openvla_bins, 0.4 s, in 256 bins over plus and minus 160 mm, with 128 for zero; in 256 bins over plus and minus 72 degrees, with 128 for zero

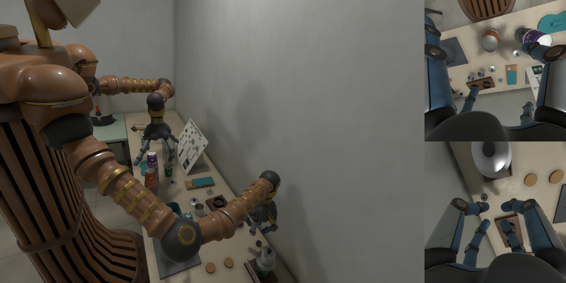R 208 399 918, -7 86 50, -83 -33 46, 44, tips 0 -32 179, 31 0 178, 0 31 178, -31 0 178. L -279 61 1028, -9 87 49, -83 -34 44, 145, tips 0 86 179, 141 0 162, 0 -78 179, -141 0 162. Base. Camera 948, 10 -86 -50

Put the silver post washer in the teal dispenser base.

145 155 169 129 111 115 58 128 128 128 128 128 128 128 128 128 128 128 128 182 139 194 128 129 130 150 128 120 128 128 128 128 128 140 128 128 128 128 128 128 128
